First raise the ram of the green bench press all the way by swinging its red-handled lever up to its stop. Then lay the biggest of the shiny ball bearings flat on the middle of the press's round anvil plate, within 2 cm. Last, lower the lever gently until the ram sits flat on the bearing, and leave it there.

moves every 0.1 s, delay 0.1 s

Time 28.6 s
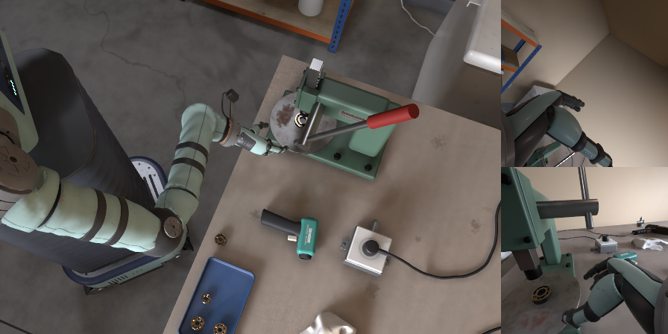C571 R514789369558567546562500422042t513502604i513577605m505537562e458738301 L452610397566497425425487435081t513510603i518411604m503411605e385639477

R496498497
hold
R499498500
hold
Rt500499500i500502500m500500504
Rt500495500i502506500m499501518
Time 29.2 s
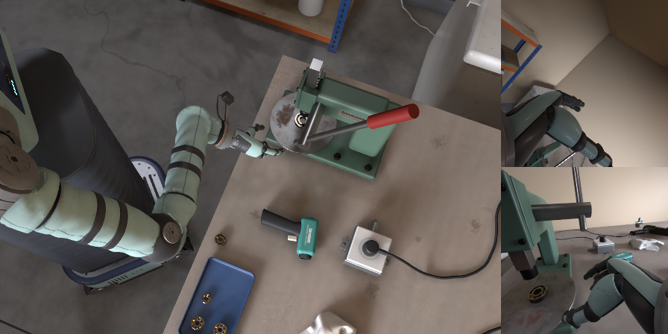C571 R513788368558567546562500422042t513502604i513577605m505537562e457738298 L452610397566497425425487435081t513510603i518411604m503411605e385639477

Rt500490500i504509500m498519536
Rt500489499i504509499m498546537
Ri503506499m499545523
Rm500534507
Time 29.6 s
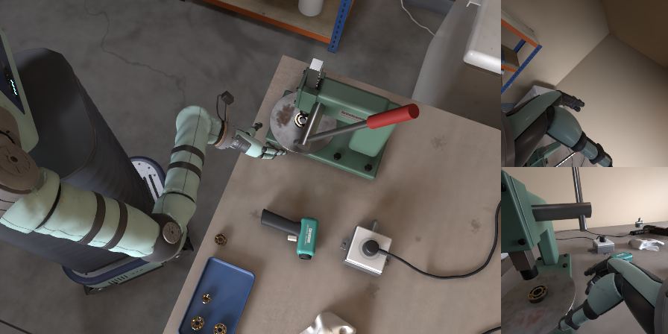C571 R513788368558567546562500422065t513493604i516587605m504554599e457738298 L452610397566497425425487435081t513510603i518411604m503411605e385639477

Rm500516500
hold
R499497497t500502501i500497501m500497500
R497486484503500500500t500508501i500491501m500490500
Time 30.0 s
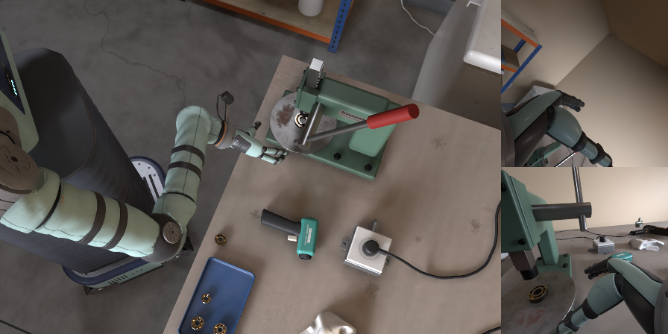C571 R513788368558567546562500422081t513490603i518589604m503589605e457738298 L452610397566497425425487435081t513510603i518411604m503411605e385639477

R494474471505501501500t500511501i500489501m500489500
R494465466506501501500t500511501i500488500m500489500e502481458
R496458467507501501500t500509501i500490500m500494500e503476460
R499453475507502501500t500505499i500496500m500495500e504475468
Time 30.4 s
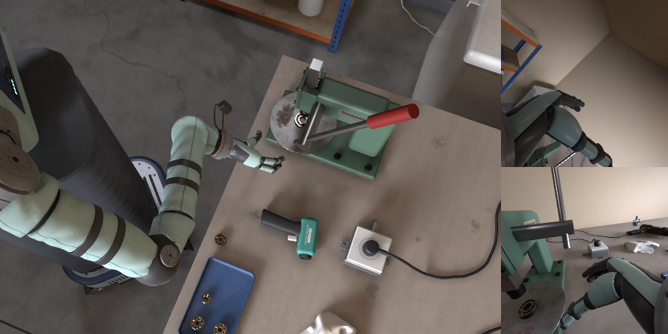C571 R511778358558565550562505421065t513500606i518577606m503577606e458733285 L452610397566497425425487435081t513510603i518411604m503411605e385639477

R502448485506502501500t500503498i500497500m500496500e507475477
R507446493506502501500t500495500m500499500e510475485
R511446497507502501500t500502500i500494499m500496499e512475490
R515447495507501501500i500499500m500499500
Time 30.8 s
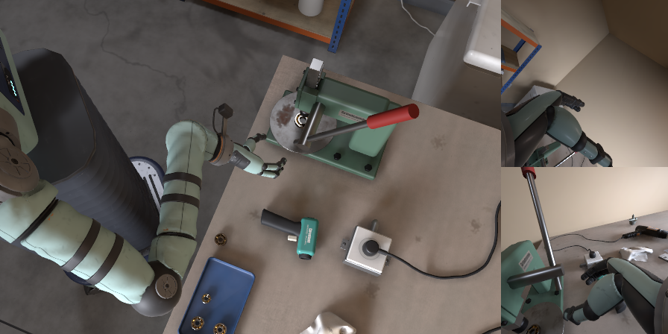C571 R513757350558561555559515421055t513504605i518571606m503572606e461722274 L452610397566497425425487435081t513510603i518411604m503411605e385639477

R518449490506501502500t500500499i500501500e504482490
R520450486506502502500t500501499e498494493
R522452484507502501500t500499500i501500500e494506497
R523454482507501500500t500506500i500496500m500497499e492520507
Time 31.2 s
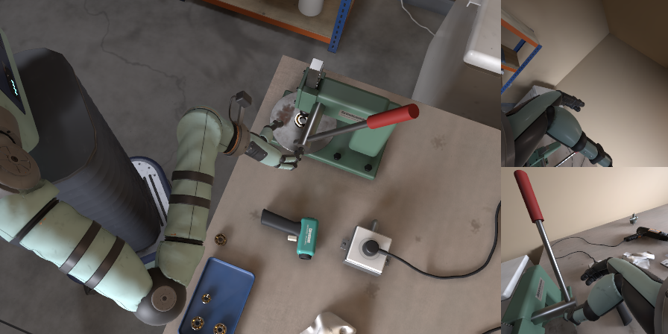C571 R521735347557557559557525422053t513505605i518570605m503571606e463715270 L452610397566497425425487435081t513510603i518411604m503411605e385639477

R524455481506501500500t500503500i500501500m500500499e495527517
R526457480506502501500t500502500m500501500e502521524
R528458481507503501500i500502500e509511527
R531459484507503500500e515500528
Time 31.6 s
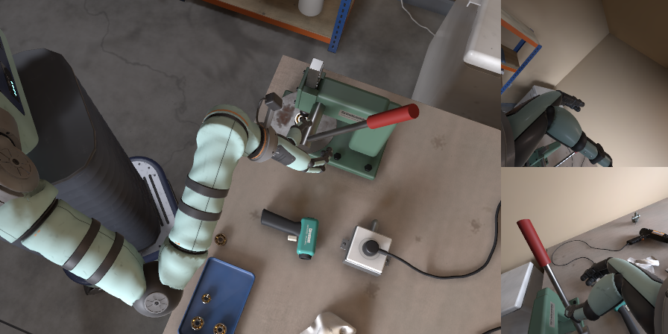C571 R532715339556552564555534424049t513509605i518570605m503570605e462723275 L452610397566497425425487435081t513510603i518411604m503411605e385640477

R534463489506502500500e519493531
R537471498505502500500e520493541
R538483508503502500500e518496550
R532497516e512500550
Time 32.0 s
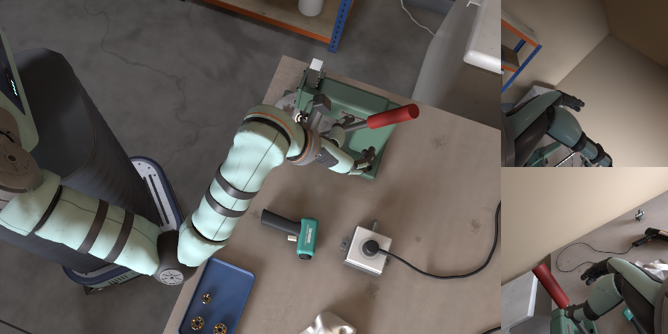C571 R548699334557547568553543426050t513508605i518570605m503571605e469721290 L452610397566497425425487435081t513510603i518411604m503411605e385639477

R523506520500501499500e505504546
R515508518e501504538
R509507514e499503529
R504503508e499502518
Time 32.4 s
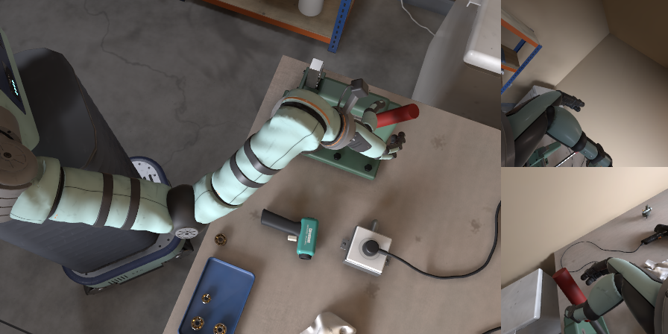C571 R559701342557546568552544427050t513508605i518570605m503571605e472721308 L452610397566497425425487435081t513510603i518411604m503411605e385639477

hold
hold
hold
Rt500502500i500497500m500497500
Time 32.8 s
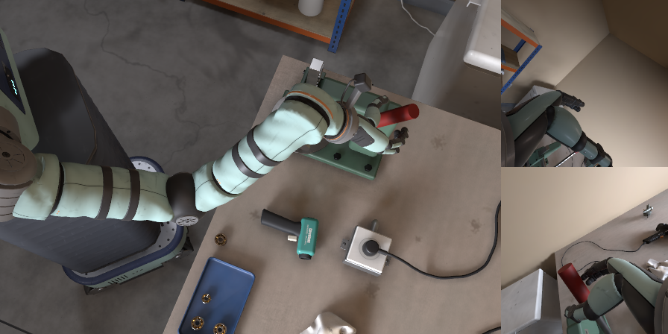C571 R561702344557546568552543426050t513508605i518570605m503571605e471722313 L451610397566497425425487435081t513510603i518411604m503411605e385639477

Rt500508500i500492500m500492500
Rt500511500i500488500m500488500
Rt500511500i500488500m500488500
Rt500511500i500487500m500488500
